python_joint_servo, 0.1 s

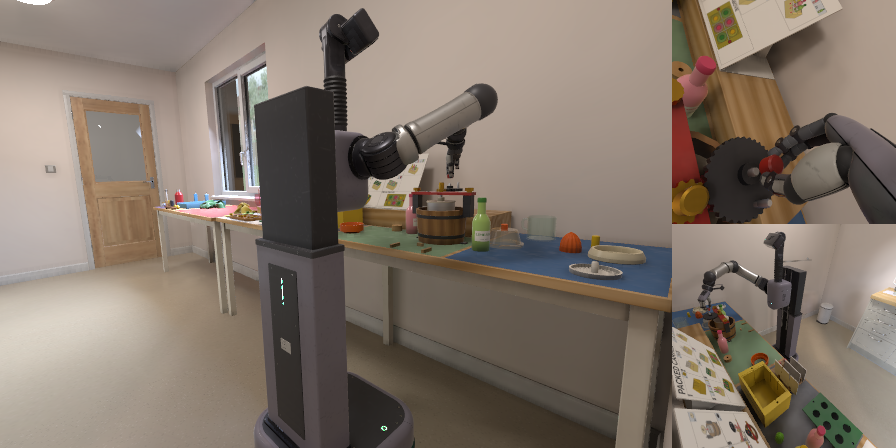R joints 128 39 58 90 -71 -49 17, 579 -84 990, -1 0 -100, 88 48 0, 12, tips 12 25 104, 20 51 106, 6 50 105, -9 37 47. Torso joints 676. Base. Camera -608 -688 998, 68 72 -15, 73 -69 -3
arm.servo_j([2.227, 0.677, 1.017, 1.564, -1.243, -0.858, 0.295])
arm.gripper.move(0.012)
arm.move_thumb(0.012, 0.025, 0.104)
arm.move_index(0.020, 0.051, 0.106)
arm.move_middle(0.006, 0.050, 0.105)
arm.move_ring(-0.009, 0.037, 0.047)
torso.move(0.676)
base.move(0.000, 0.000, 0.000)

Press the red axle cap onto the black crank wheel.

arm.servo_j([2.225, 0.678, 1.010, 1.570, -1.253, -0.848, 0.302])
arm.gripper.move(0.000)
arm.move_thumb(0.014, 0.039, 0.100)
arm.move_index(0.018, 0.042, 0.102)
arm.move_middle(0.006, 0.045, 0.103)
